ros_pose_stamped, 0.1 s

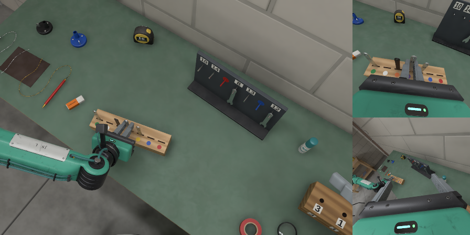R 625 -252 424, 41 76 -51, 71 -61 -34, 110. L 533 263 87, 82 20 -54, 24 -97 -1, 11. Camera 352 -40 971, 30 21 -93, 57 -82 0
right_pose: {position: {x: 0.6252, y: -0.2518, z: 0.4239}, orientation: {x: -0.820, y: -0.286, z: -0.367, w: 0.332}}
right_gripper: {position: 0.1100}
left_pose: {position: {x: 0.5328, y: 0.2634, z: 0.0871}, orientation: {x: -0.871, y: -0.105, z: -0.476, w: 0.060}}
left_gripper: {position: 0.0107}

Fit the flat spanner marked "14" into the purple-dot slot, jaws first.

right_pose: {position: {x: 0.6249, y: -0.2517, z: 0.4240}, orientation: {x: -0.820, y: -0.287, z: -0.367, w: 0.332}}
left_pose: {position: {x: 0.5331, y: 0.2639, z: 0.0813}, orientation: {x: -0.871, y: -0.105, z: -0.476, w: 0.060}}
left_gripper: {position: 0.0000}
